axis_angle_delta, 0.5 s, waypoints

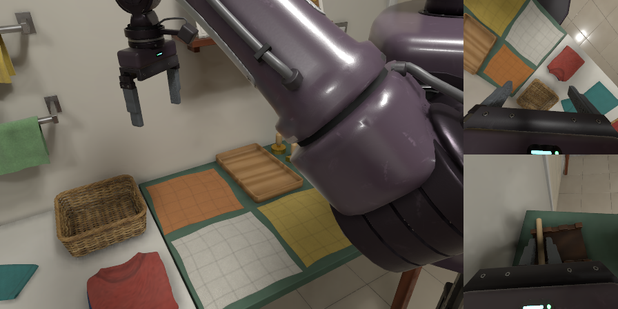R 341 -789 27, -12 -64 -76, -92 36 -15, 21. L 512 -17 406, 0 0 -100, 0 100 0, 110. Base. Camera 102 451 648, 40 -76 -51, -89 -45 -4

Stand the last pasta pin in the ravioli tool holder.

right position: 0.0 0.0 -0.1; gripper: 0.1
left position: 0.0 0.0 0.0; rotation: -0.74 -0.66 0.09 0.1
base: 0.0 0.0 0.0
